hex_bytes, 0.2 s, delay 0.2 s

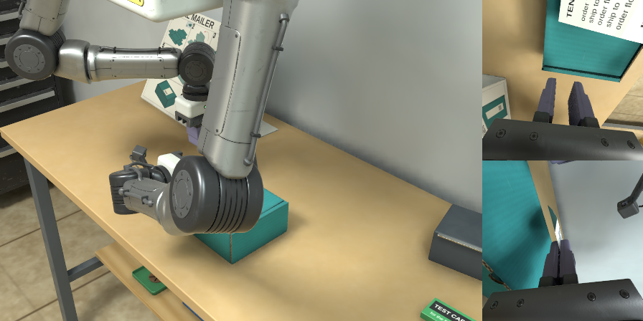R -75 628 958, 72 20 66, 15 -98 14, 0. L -91 626 1098, 0 100 0, -75 0 -67, 21. Base. Camera 773, 0 53 85, 100 0 0

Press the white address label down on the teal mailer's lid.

80E77581E800800800FEA8DB808827800800800C66800800800
